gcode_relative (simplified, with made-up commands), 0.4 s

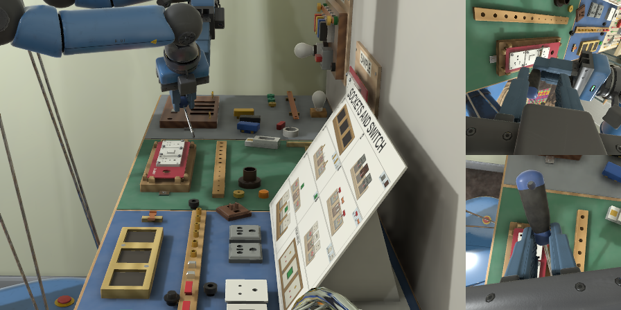R 389 36 119, -4 59 -81, 96 25 14, 20. L 427 115 199, 1 -71 -70, -1 -70 71, 36. Base. Camera 487 -1382 510, 0 94 -34, 100 0 1

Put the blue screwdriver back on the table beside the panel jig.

T1 G91 G1 X1.5 Y24.9 Z-16.3 A-12.0 B-12.0 C27.2 S8.0
T2 G91 G1 X80.0 Y32.4 Z0.1
